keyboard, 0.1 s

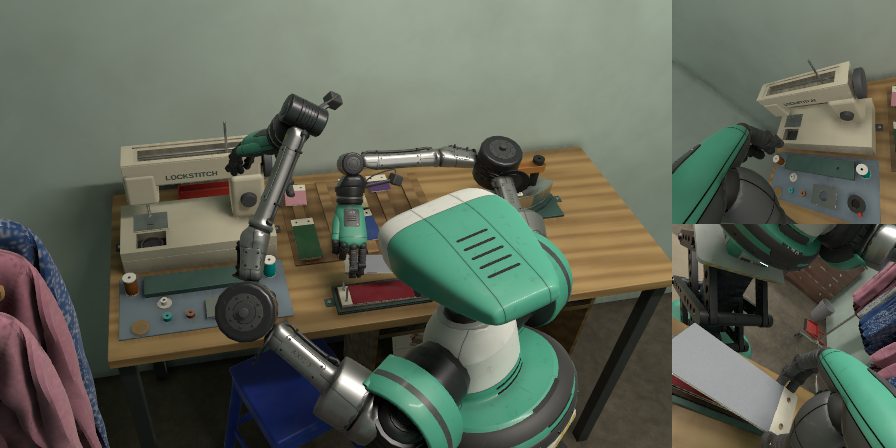R 82 1110 1099, -3 100 -2, 6 -2 -100, 50, tips 15 14 124, 24 79 125, 7 79 125, -10 42 56, -22 42 51. L -100 830 1040, 0 100 0, 78 0 -63, 96, tips 15 12 123, 21 -106 124, 4 -106 125, -13 -107 122, -28 -104 102. Base. Camera 1986, 3 67 74, 100 -4 0

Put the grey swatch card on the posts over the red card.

R> a4 s11 q2 x15
